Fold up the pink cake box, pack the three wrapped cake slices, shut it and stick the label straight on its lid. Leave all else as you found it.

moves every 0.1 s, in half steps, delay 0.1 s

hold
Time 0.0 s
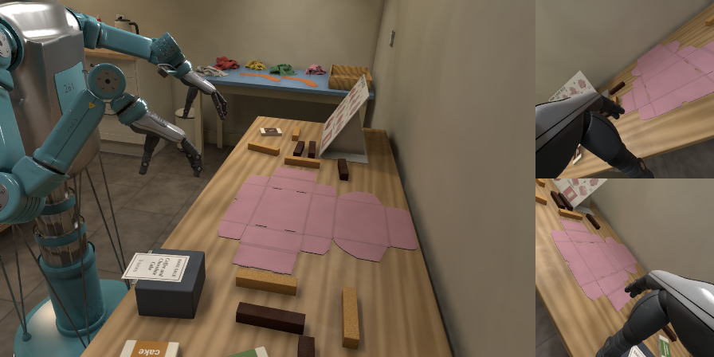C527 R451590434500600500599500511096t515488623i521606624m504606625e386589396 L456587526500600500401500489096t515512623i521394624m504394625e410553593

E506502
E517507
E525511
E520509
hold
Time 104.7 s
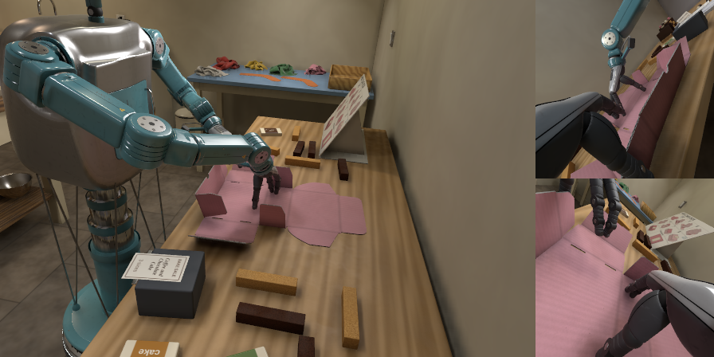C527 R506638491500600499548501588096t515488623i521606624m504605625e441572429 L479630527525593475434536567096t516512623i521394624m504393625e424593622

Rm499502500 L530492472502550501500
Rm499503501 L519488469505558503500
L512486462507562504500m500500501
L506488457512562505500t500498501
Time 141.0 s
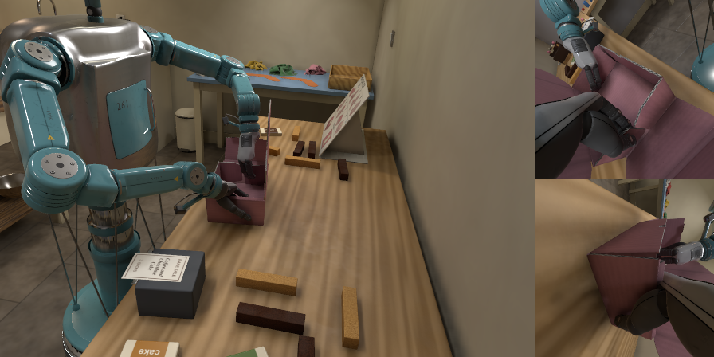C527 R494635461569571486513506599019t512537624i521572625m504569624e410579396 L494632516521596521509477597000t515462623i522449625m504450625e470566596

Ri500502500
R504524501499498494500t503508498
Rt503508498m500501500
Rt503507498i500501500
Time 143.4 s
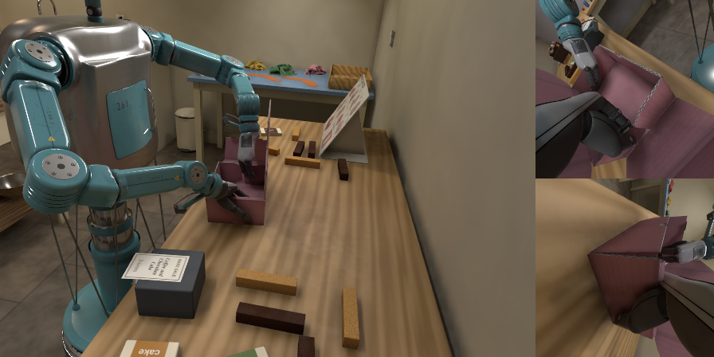C527 R494636460569571484515507599010t513539624i521563623m504564623e410580397 L494632516521596521509477597000t516462623i522449625m504450625e470566596

Rt504517494
Rt504517494i500502500m500501500
Rt504516494m500501500
hold
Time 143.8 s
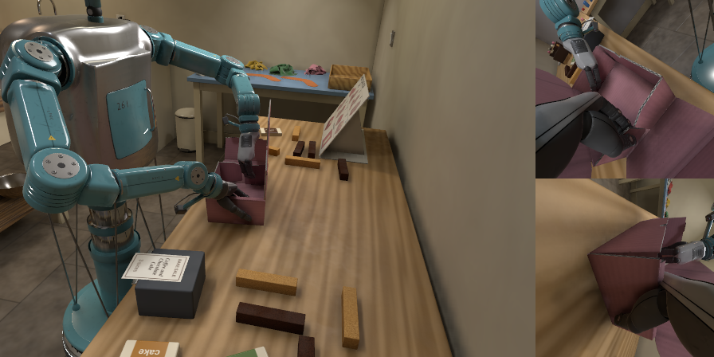C527 R494636460569571485514507599013t513538624i521566624m504566624e410579396 L494632516521596521509477597000t516462623i522449625m504450625e470566596

Ri500501500
hold
Rt504520493i500498500m500499500
R502524501t506531485i500489497m500495498
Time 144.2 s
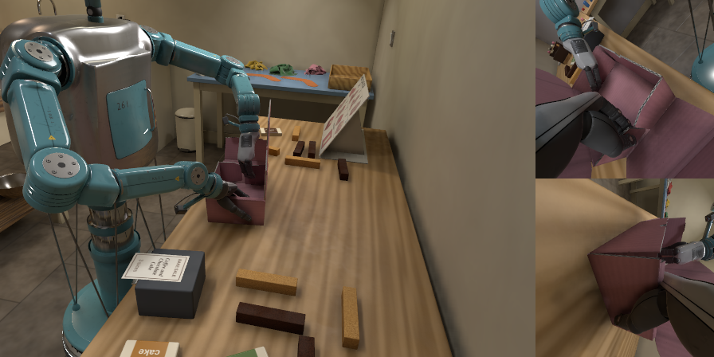C527 R494636460569571486514507599014t513538624i521567624m504566624e410579396 L494632516521596521509477597000t516462623i522449625m504450625e470566596

R502522501t507538479i500484495m500492497
R504520501t508538479 Lt501473487
R502518501t508539479i500489496m500494498
R503516503
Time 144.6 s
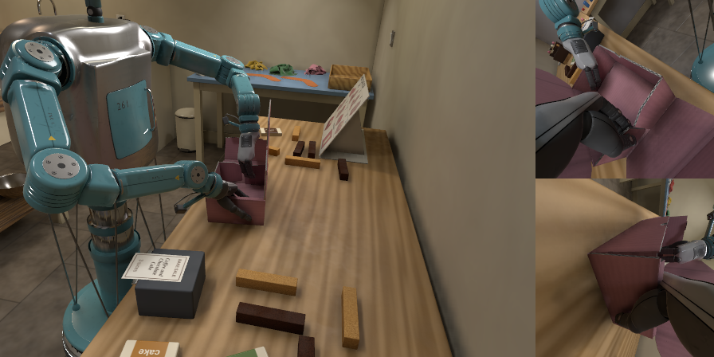C527 R494636460569571483515508598004t513541624i521559622m504560622e409580396 L494632516520596521509477597000t515462623i522449625m504450625e470566596

hold
hold
Rm500496499
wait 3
L502510501t500486495i499507497m500503499
L502506501t499500500i500501500m500501500
Lt500501500i500499500m500499500
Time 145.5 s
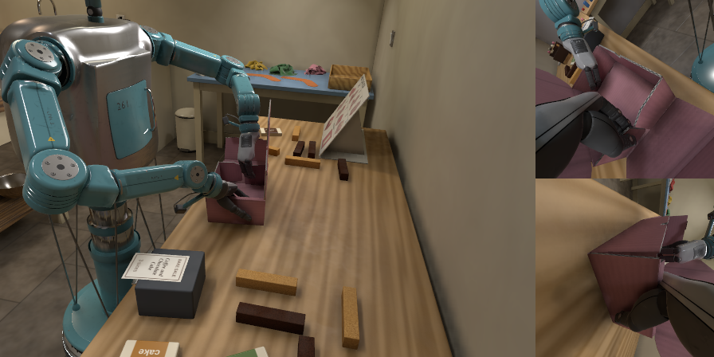C527 R494636460569571483516508598003t513542624i521559622m504560622e409580396 L494631516520596521510477597000t515463624i522449625m504450625e470566596

L504502501t500501500i500498500m500498500
Ri499490496 L504500501t500501500i500498500m500497500
L504492501t499502500i500497500m500496500
L502472500t499508500i500489500m500488500e505480503
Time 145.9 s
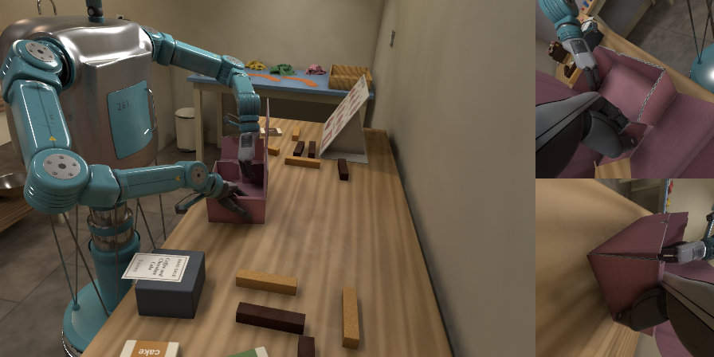C527 R495636461569571485514507599003t513543623i521561623m504562623e410579396 L494631516520596522510476597003t516465624i522446625m504448625e470566597

L499448496t499515500i500484500m500483501e509470504
L496432493t500512500e509466504
L497430486498500500500t500506500
L500444459492498500500t500499500i499498500m500497500
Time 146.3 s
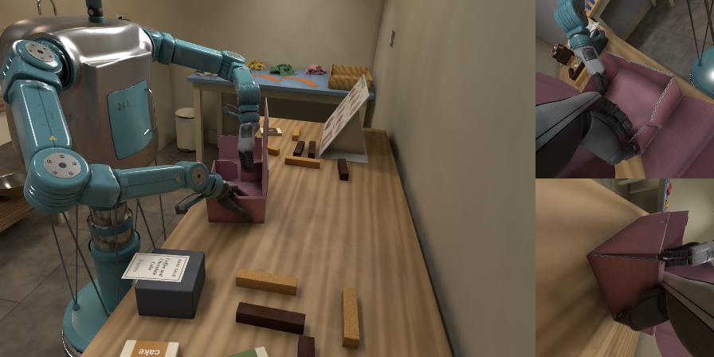C527 R495636461569571486513506599003t513544623i521561623m504563623e410579396 L494619515520596521510477597031t515478624i522431625m504432626e472559597

L503464425484496500500
L507482398476496502500
L508492385472494503500
L509496383471494501500
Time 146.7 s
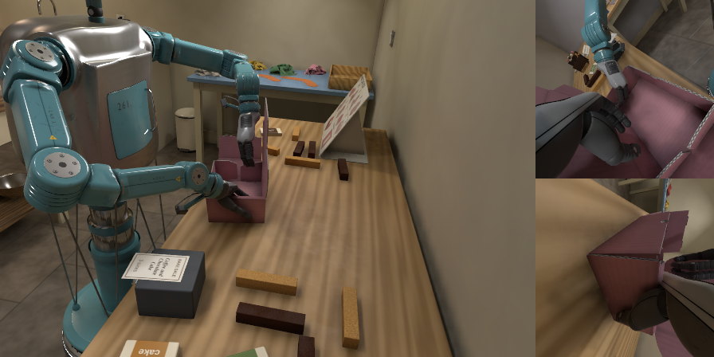C527 R495636461569571487513506599003t513544623i521562623m504563623e410579396 L494612498519598509507490599031t515476624i521430625m504430626e475561586

L509498383471494499500e504522429
L508500387471494499500e500522432
L506506402473494500500
L504524437484496500500
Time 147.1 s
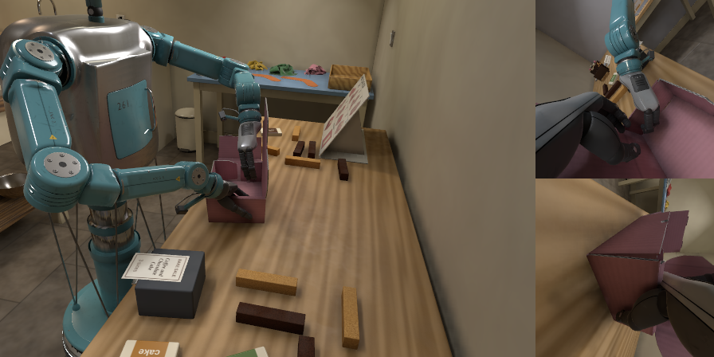C527 R495636461569571487513506599003t513544623i521562623m504563623e410579396 L495612473519598490503510599031t515476624i521430625m504430626e475566571

L503536470
L502530491
hold
L502504500
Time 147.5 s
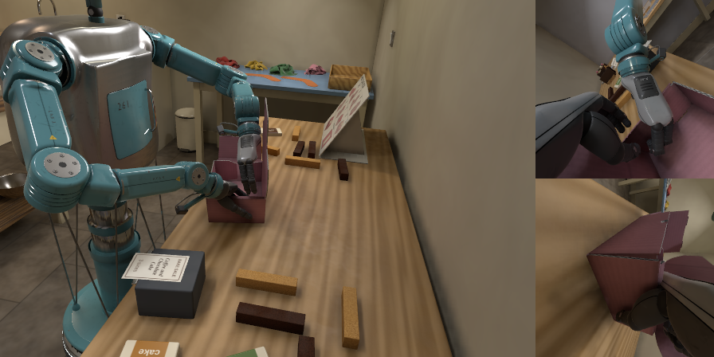C527 R495636461569571487513506599003t513544623i521562623m504563623e410579396 L496617467519597485502515599031t515476624i521430625m504430626e474570568

hold
hold
hold
L504506507500492500500
L503512514500484500500
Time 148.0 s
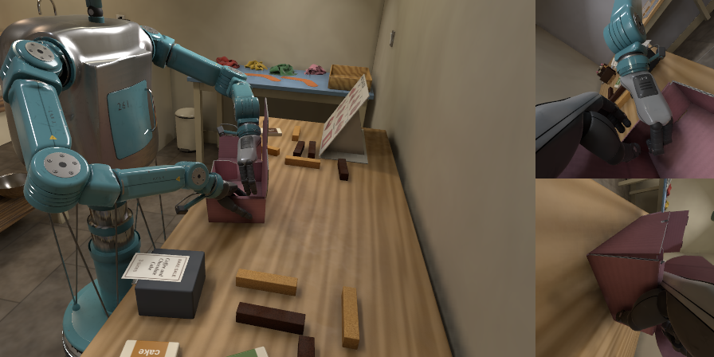C527 R495636461569571487513506599003t513544623i521562623m504563623e410579396 L496617467520597485501515599031t515476624i521430625m504430626e474570569

L502518510
L501524506
L501528504
L501528504500500502500i501497501
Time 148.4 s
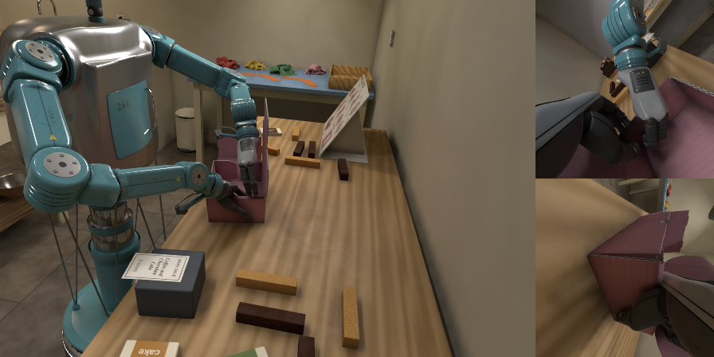C527 R495636461569571487513506599003t513544623i521562623m504563623e410579396 L496620470521597486495515599029t515476624i521433625m504431625e473573571

L500522502
Li501496501m500497501
Li500496501m500496501
hold
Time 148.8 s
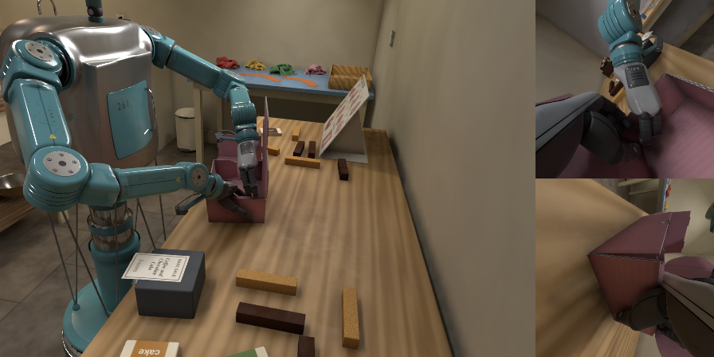C527 R495636461569571487512506599003t513544623i521562623m504563623e410578396 L496622470520597485494516599029t515476624i521432625m504432625e472574571

Li500495500m500496501
L501512498i500496500m500496501
L501510498i501495500
L501494498m500495502
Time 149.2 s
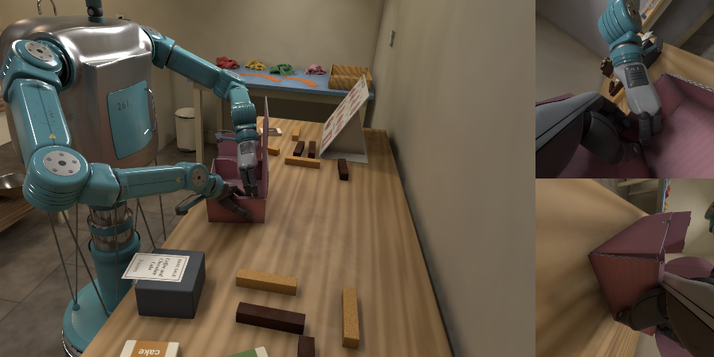C527 R495636461570571488512506599003t513544623i521562623m504563623e410578396 L496622470520597485495516599030t515476624i521431625m504432624e472574571

L501478498
L501472487502502500500i500496501
L501482479i500498501m500501500
L502500483i499501500m500503499
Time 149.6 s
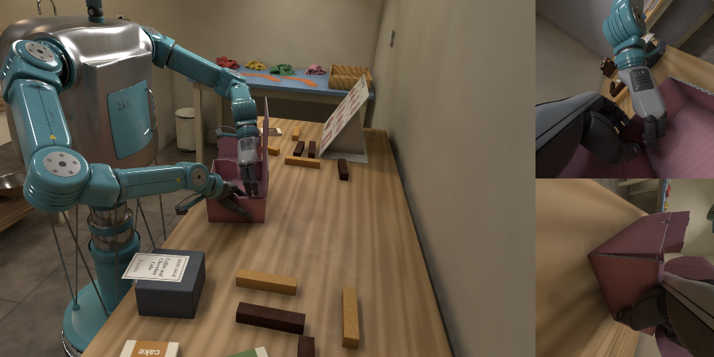C527 R495636461569571487512506599003t513544623i521562623m504563623e410579396 L496618469520597486495515599034t515476624i522427626m504427626e473571569

L503514493i499503500
L500514500
Li500502500
L502504500
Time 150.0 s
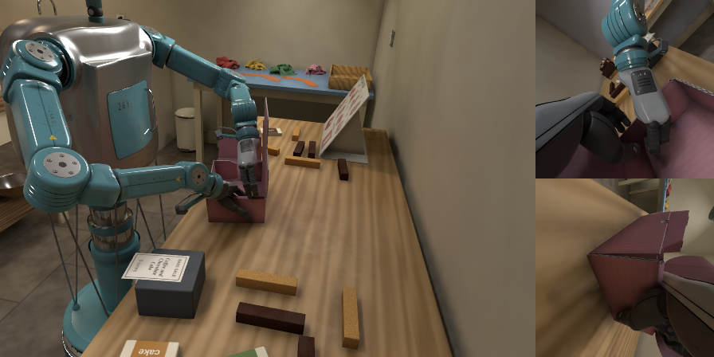C527 R495636461569571487513506599003t513544623i521562623m504563623e410579396 L496619467520597486495515599032t515476624i521429626m504430625e473572568

Li501502499
L502506500
L502512501
L501518504i500502500
L501524506
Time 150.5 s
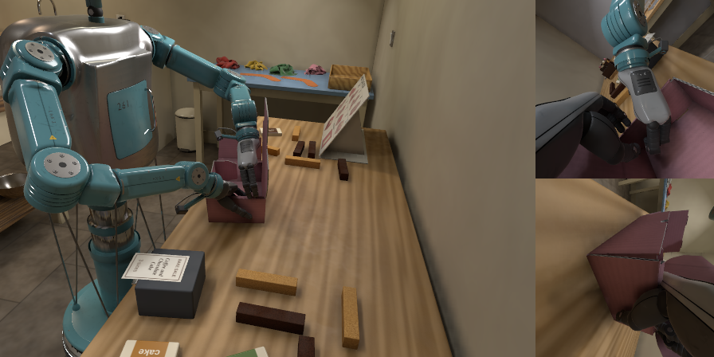C527 R495636461569571486513506599003t513544623i521562623m504563623e410579396 L496620467521597486495516599031t515476624i521430625m504430625e473573568

L501530506m501501501
hold
L501526506505500503500
hold
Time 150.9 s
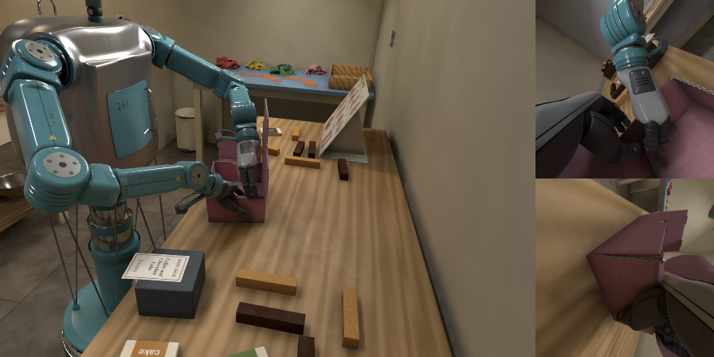C527 R494636461569571486513507599003t513544623i521562623m504563623e410579396 L496620467521596484496517598032t515476624i521430625m504429626e473573569

hold
L501516506i500502501
L501508506m500502500
L501498506
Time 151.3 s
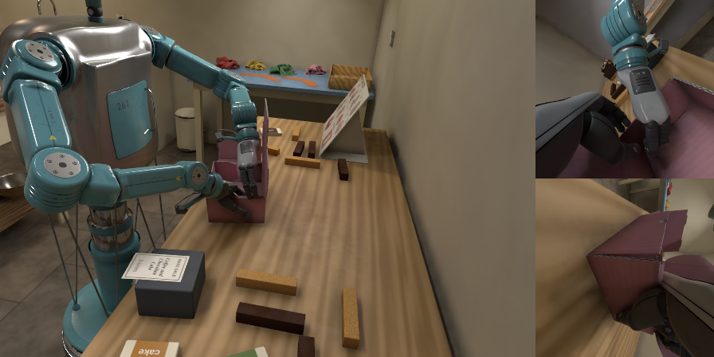C527 R494636461569571486513507599003t513544623i521562623m504563623e410579396 L496620467520597484496517598032t515476624i521429625m504429626e473573569

L501492506m500503499
L503494503i501503499
hold
Lm500499500
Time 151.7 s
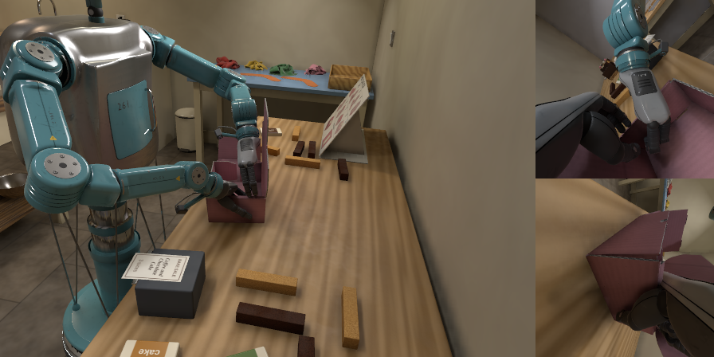C527 R494636461569571486513507599003t513544623i521562623m504563623e410579396 L496619468520597486495515599030t515476624i521431626m504431625e473572569

Li500502500
hold
hold
Li499501499
L501504498
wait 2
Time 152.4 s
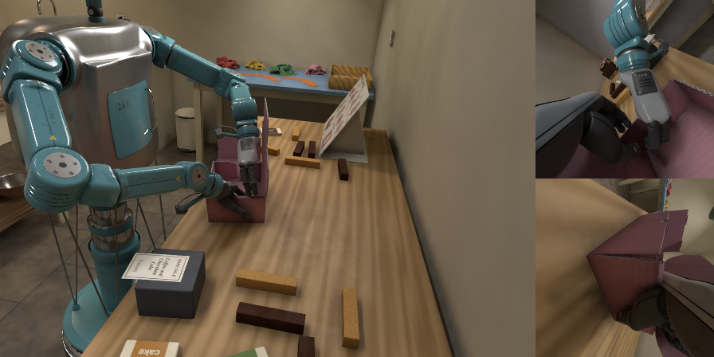C527 R494636461569571486513506599003t513544623i521562623m504563623e410579396 L496619468520597486495515599030t515476624i521432625m504430625e473572569

Li500500501
hold
L500506502i500499500
L501512504
L501518506e499500504
L501522506i501500500
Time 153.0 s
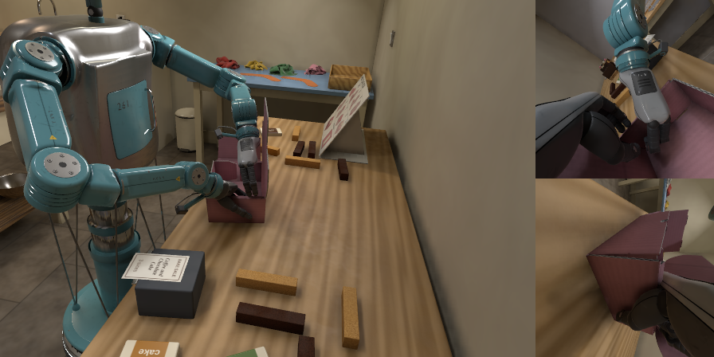C527 R494636461569571486513506599003t513544623i521562623m504563623e410579396 L496619468520597485495516599031t515476624i520430625m504430625e473572569

L501528506
L501534506i501502500
L502532508i501504500
Lm500497501
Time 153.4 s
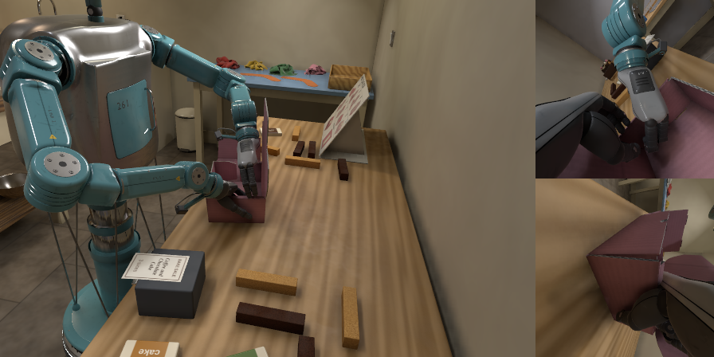C527 R494636461569571486513506599003t513544623i521562623m504564623e410579396 L496620468521596483496518598031t515476624i521428625m504432624e473573570

Li501505501m500497502
hold
Li501506500m499497502
Li501507500m499496502
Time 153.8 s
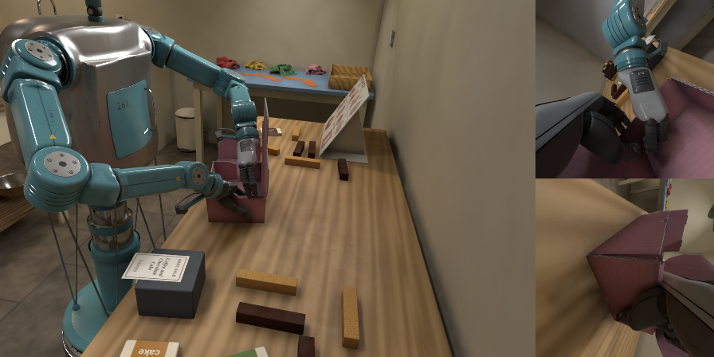C527 R494636461569571486513506599003t513544623i521562623m504564623e410579396 L496620469520596483496519598031t515476624i521427626m504432625e473573571

hold
Rt506528485i499492498m500495499 Li501508499
Rt505522490i499497499m500498500 Lm500495501
Rt504517493i499500500m500499500
Rt504513495i500502501m500500501 Li501509499m500494502
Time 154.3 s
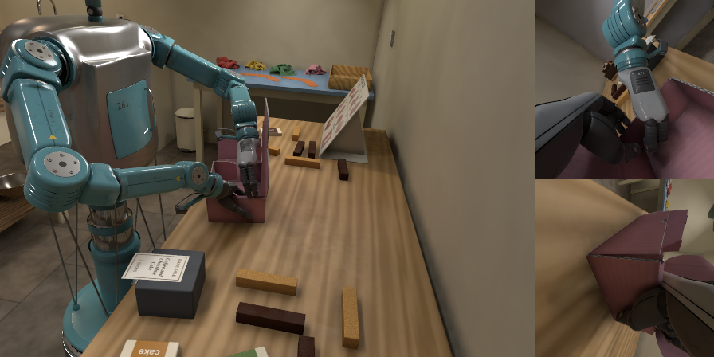C527 R494636461569571486513507599005t513544623i521563623m504564623e410579396 L496620469521596482496519598031t515476624i521428626m504432625e473573571

Rt504511496i500502501m500500501 Lm500494502
Rt503509497i500502501 L501532506i500510499m500494502
Rt503508497i500502500m500500499 Lm500493502
Rt503507497i500503500m500500499 Li500511498
Rt503506498
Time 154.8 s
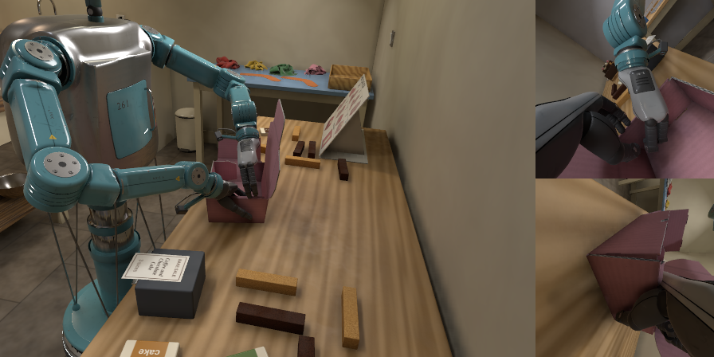C527 R495636461569571486513507599007t513544623i521566624m504566624e410579396 L496620468520596482496519598032t515476624i521427626m504431625e473573571

Rt502506498i500502500 Li500512498
Rm500499500 Lm500492502
Rt502506498i500501500 Li500513497
hold
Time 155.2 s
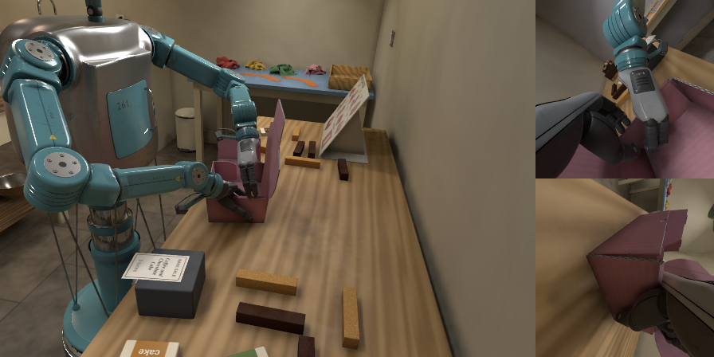C527 R495636461569571486513506599010t513543623i521568624m504567624e410579396 L496620469520596482495519598031t515476624i521428626m504432625e473573571

Rt503511497i500498500m500498500 Lm500491502
Rt503516494i500494499m500496499 Li500514498
Ri500494499 Lm499490503
Rt503516493m500496499
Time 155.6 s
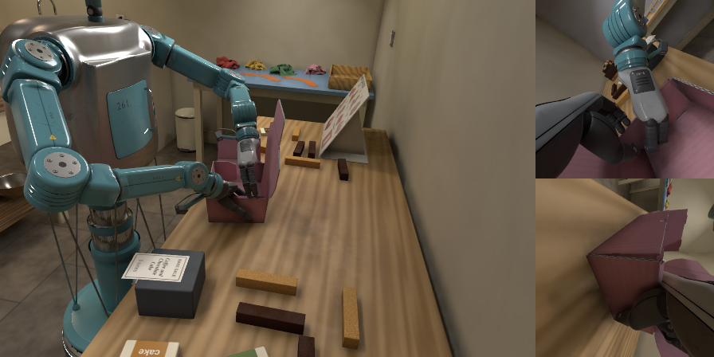C527 R495636461569571486513507599006t513544623i521565624m504566624e410579396 L496620468521596482495519598031t515476624i521428626m504431624e473573571

Li500515497m499490503
Lm500490503
hold
Li500516496
Lm500489503
Lm500489504
Li500517496
Rm500496498
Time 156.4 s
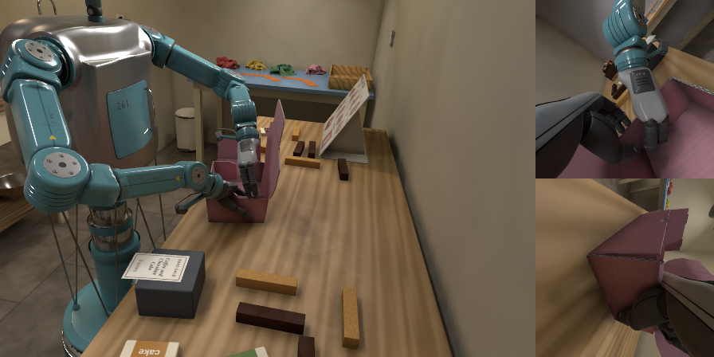C527 R495636461569571486514507599006t513545623i521565624m504566624e410579397 L496620468521596482495519598031t515476624i521429626m504431625e473573571

Li499517496m500488504
Lm499487504
L502520508t500498500i499507499m500497502
L502498508509496502500t501490498i500509498m500501500
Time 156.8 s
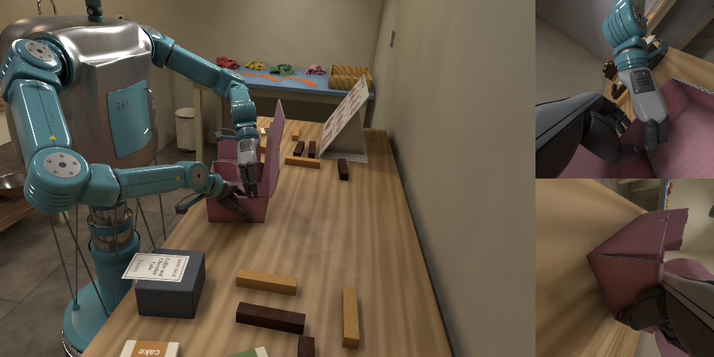C527 R495636461569571485514507599006t513545623i521565624m504565624e410579397 L496620469521596483496518598031t515476624i521428626m504431625e473573571

L496476519t501481495i500515496m500506498
Rt503514494m500495498 L489456540504496501500t502478493i499519495m500508497
Rt504515493i500497499m500496499 L482448562t501486496i499511497m500507498
L476452580t499514504i500492503m500497502
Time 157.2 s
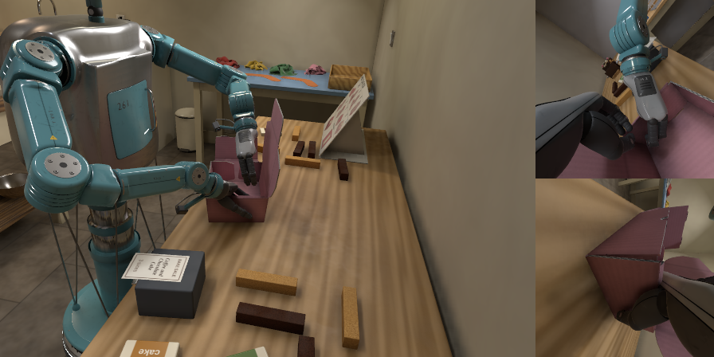C527 R495636461569571487513506599005t513546623i521565624m504567624e410579396 L493612477521597487492515599000t517456619i520444622m504438623e474569578

Rt504515494 L479464593506500501500
L489484599517502502500
L499504599526502504500e494462561
L505516598528502506500m500499500
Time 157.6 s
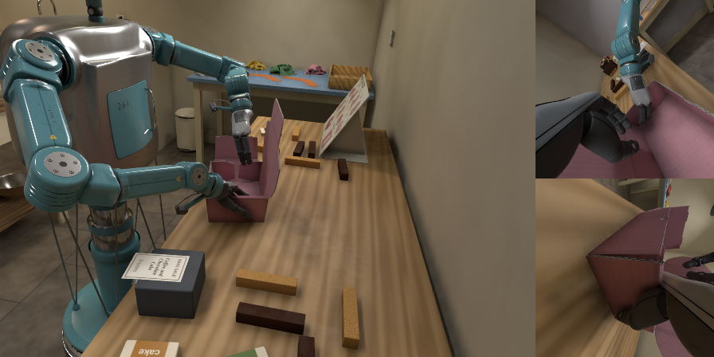C527 R495636461569571487513506599005t513546623i521565624m504567624e410579396 L491608498520598496493505600025t515473624i521434626m504433625e472563595

L506518595530500505500i500499500
L506520593530500505500
L505528575524500505500
L507540546513500503500
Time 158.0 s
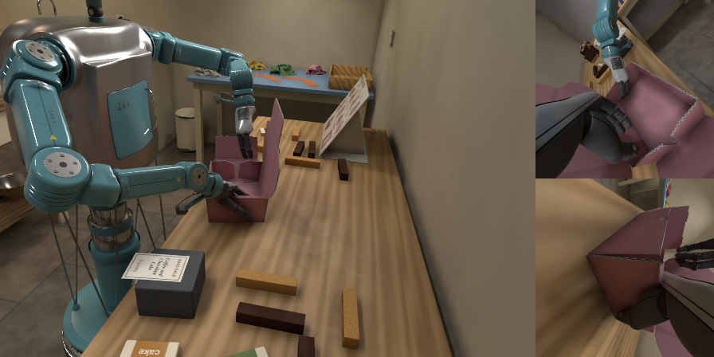C527 R495636461569571487512506599005t513546623i521566624m504567624e410579396 L491612518517597515493486599026t515474624i521433626m504433625e469559604

L505552519506500501500
L501558506
L502556500
L501552498
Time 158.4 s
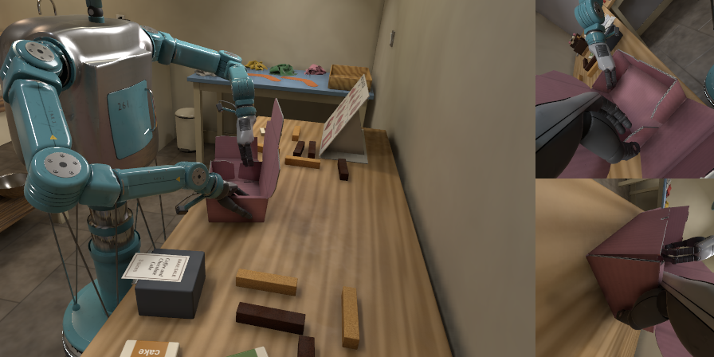C527 R495636461569571487512506599005t513546623i521566624m504567624e410579396 L492623521516597518493483598026t515474624i521433626m504433625e467564605

L501538498
L502518500
hold
hold
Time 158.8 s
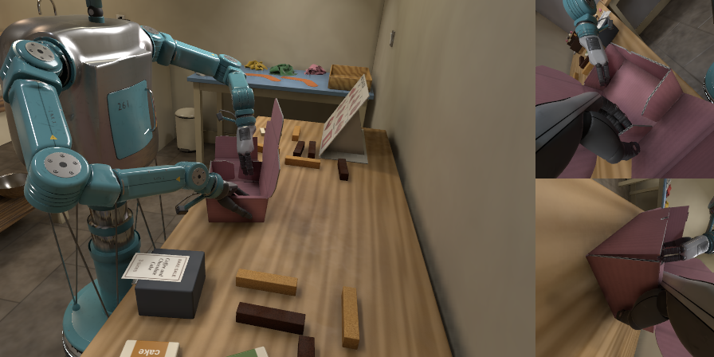C527 R495636461569571487512506599005t513546623i521566624m504567624e410579396 L492628520517597518493483598026t515474624i521433626m504433625e467566604

hold
hold
hold
L501500498
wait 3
Lt500495500i500506500m500505500
hold
Lt500495500i500506500m500505500
Lt500496500i500506500m500505500
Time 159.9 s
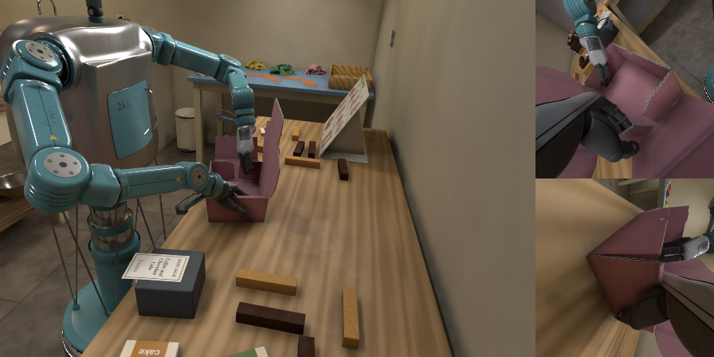C527 R495636461569571487512506599005t513546623i521566624m504567624e410579396 L492628520517597518493483598018t515470624i521438626m504437625e467566604

Lt500496500i500506500m500505500
Lt500496500i500506500m500505500
Lt500496500i500507500m500505500
Lt500496500i500506500m500505500
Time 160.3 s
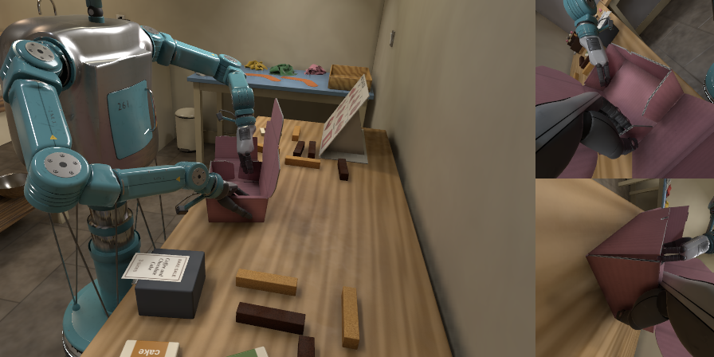C527 R495636461569571487512506599005t513546623i521566624m504567624e410579396 L492628520517597518493483598007t515466624i521444626m504442625e467566604

Lt500496500m500505500
Lt500495500i500503499m500505500
Lt500495498i500506498m500501499
Lt501485494i499512495m500504497
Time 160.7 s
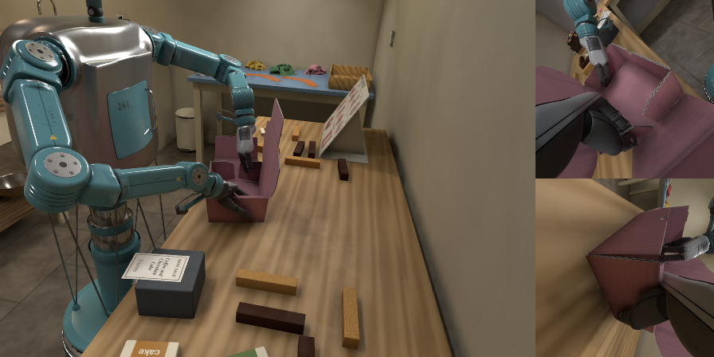C527 R495636461569571487513506599005t513546623i521566624m504567624e410579396 L492628520517597518493483598000t515463625i521449626m504447626e467566604

Lt502476489i498518492m501507495
Lt503475489i498518492
Lt503475489m501507496
Rt502512495i500499500m500497499 Li498518492m500507497
Rt502510496i500500501m500497500
Rt502508497i500501501m500498500
Rt502507497
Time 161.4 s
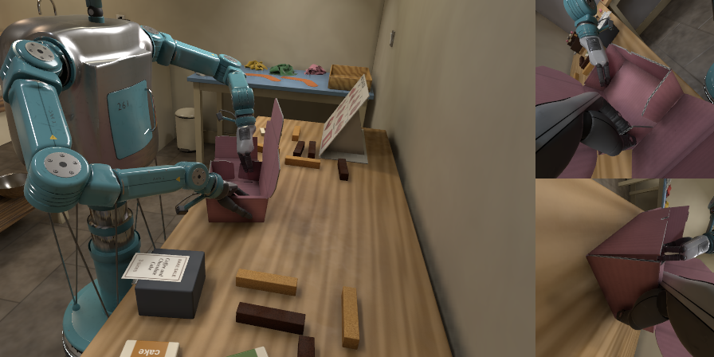C527 R495636461569571487512506599007t513545623i521567625m504567624e410579396 L492628520517597518493483598000t515462624i520450625m504448625e467566604

Rt502506498
Ri500501500
Rt502506498m500499500
Rt502506498 L498504500
Ri500501500 L494508499
L491510498
Rt502505498 L493506497
hold
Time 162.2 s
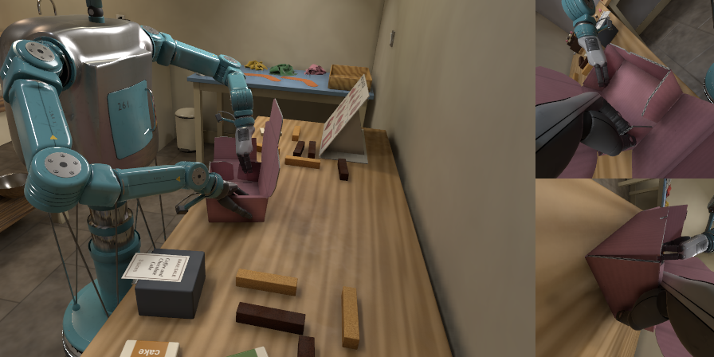C527 R495636461569571487512506599008t513545623i521568625m504568625e410579396 L491629520517597518493483598000t515462624i520450625m504449624e467567604

hold
L500504500
L498506499
L493512497
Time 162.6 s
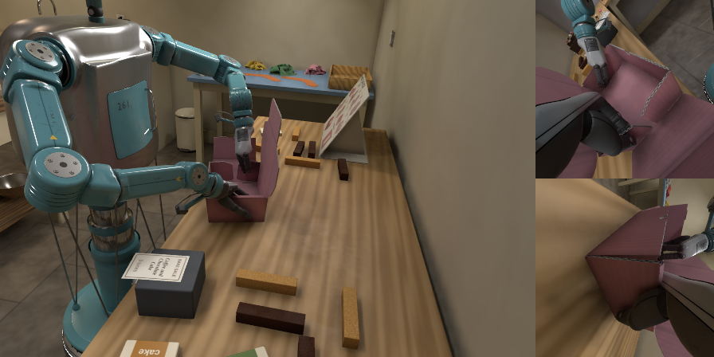C527 R495636461569571487512506599008t513545623i521568625m504568625e410579396 L490629520517597518493483598000t515462624i520450625m504449624e466567604

Rt501504499 L491512498
L494510499m501504498
hold
hold
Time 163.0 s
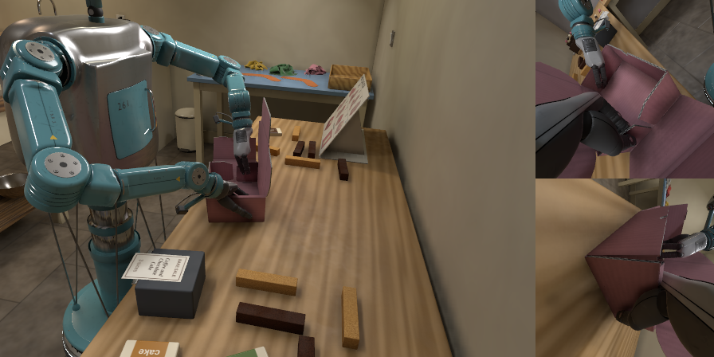C527 R495636461569571487512506599008t513545623i521568625m504568625e410579396 L489630520517597518493483598000t515462624i520450625m505449624e466568604

R495508495 L505506497500508502500
R489500496499498494500m501498499 L513504495500514502500e510490489
R485500497501502494500 L521504493502518500500
R485500497501506496500t501506498 L522504491500520500500
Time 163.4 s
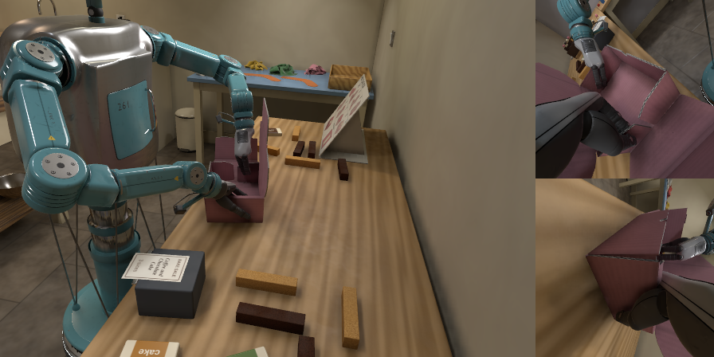C527 R493635461570570486513507599010t513543624i521569625m505568624e408580395 L491630519518597517502483599000t515462624i520450625m505449624e468566603

R484502500501510496500 L522504491500520500500
R484502500501510496500m500499500 L524504490500520500500
R482502500501510498500 L524504488500520500500
R482502500501512498500 L521504487500520500500
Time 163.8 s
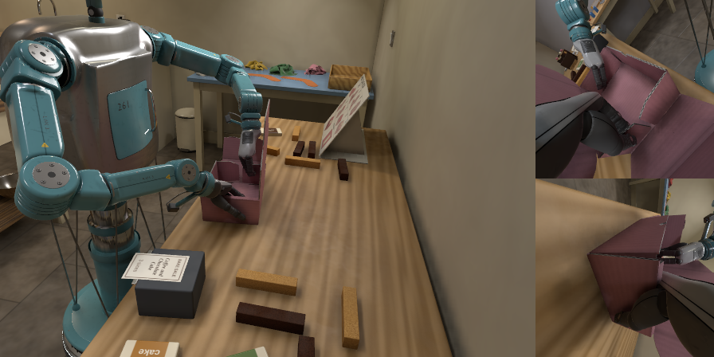C527 R489635460568570480522507597013t514541625i521569625m505568624e404584396 L496630516520597513516483597000t516462624i520450626m505450624e470565599

R481502498501516496500 L522504487502520500500
R483502498501516496500 L520504489502518500500
R487502499 L515504492500512500500t503474488m500502499
hold
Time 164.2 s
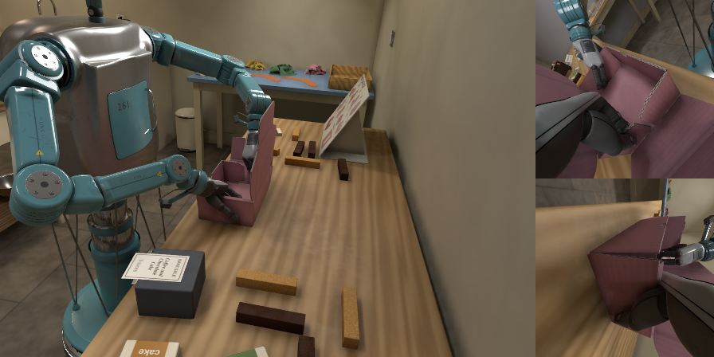C527 R486635459566570472532507594013t514540625i521569625m505568624e400588397 L499630514521597511527483595000t516462624i520450626m505450624e471565595

R499502502t500510496
hold
Rt500512496
R501506504t500514495i500499500
R501510506
R503514505501494498500t500513495
